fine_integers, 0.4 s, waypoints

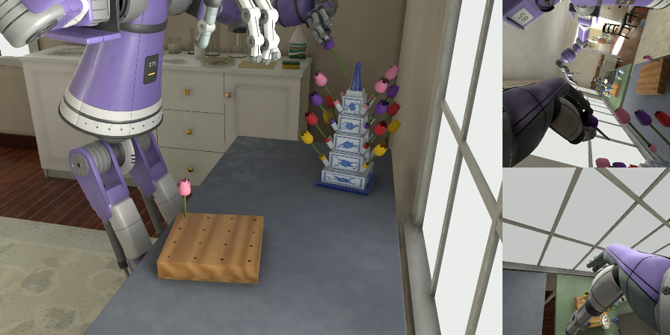R 538 -430 526, 0 0 -100, 97 -26 0, 96, tips 15 -12 123, 21 106 124, 4 106 125, -13 107 122. L 388 341 415, 59 -47 -66, 24 88 -41, 21, tips 15 -29 124, 24 -65 126, 7 -65 125, -10 -40 64. Base. Camera 836 -944 622, -43 81 -40, 88 47 1
53838,-43021,52556,24886,19123,-6,9600,1494,-1204,12306,2112,10565,12424,394,10634,12532,-1255,10669,12162,38787,34138,41506,1121,23681,-6274,2114,1454,-2890,12442,2405,-6535,12588,663,-6473,12504,-986,-4027,6413,0,0,0

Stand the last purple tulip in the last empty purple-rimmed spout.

53791,-43106,52571,24823,19222,4,9600,1492,-1200,12307,2112,10562,12425,393,10631,12533,-1256,10666,12164,36302,43016,36506,554,25479,-6375,1946,1527,-3024,12357,2397,-6470,12575,659,-6449,12501,-989,-4028,6455,15,-40,-1
